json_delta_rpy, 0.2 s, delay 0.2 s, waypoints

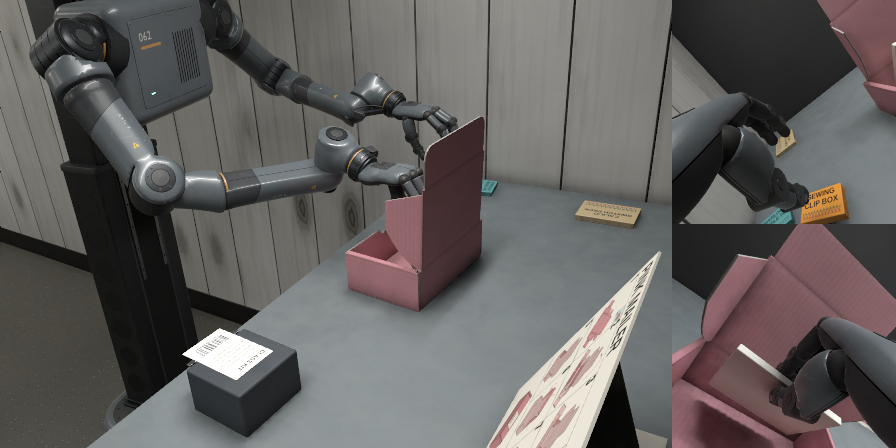R 683 -29 123, 51 -11 -85, 83 -20 52, 2, tips 17 32 122, 24 51 125, 6 51 125, -13 52 120. L 611 284 144, 49 -11 -87, -85 19 -50, 62, tips 17 -8 123, 27 -86 125, 6 -86 124, -16 -86 121. Base. Camera 1032 -1053 627, -42 80 -43, 90 43 -8

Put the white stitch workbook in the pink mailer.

{"right": {"position": {"x": 9.4, "y": -1.8, "z": -22.2}, "rotation": {"roll": 0.1, "pitch": -0.6, "yaw": 0.2}, "grip": 0.01, "thumb": {"thumb_x": 6.0, "thumb_y": 36.1, "thumb_z": -17.1}, "index": {"index_x": -2.0, "index_y": -27.0, "index_z": -15.0}, "middle": {"middle_x": 0.0, "middle_y": -15.9, "middle_z": -10.5}, "ring": {"ring_x": -0.1, "ring_y": -0.7, "ring_z": -0.2}}, "left": {"position": {"x": -0.9, "y": 0.1, "z": -0.4}, "thumb": {"thumb_x": 0.1, "thumb_y": -0.6, "thumb_z": 0.1}, "index": {"index_x": -0.2, "index_y": 0.5, "index_z": -0.2}, "middle": {"middle_x": 0.0, "middle_y": 0.4, "middle_z": 0.4}, "ring": {"ring_x": 0.1, "ring_y": 0.6, "ring_z": 0.0}}}
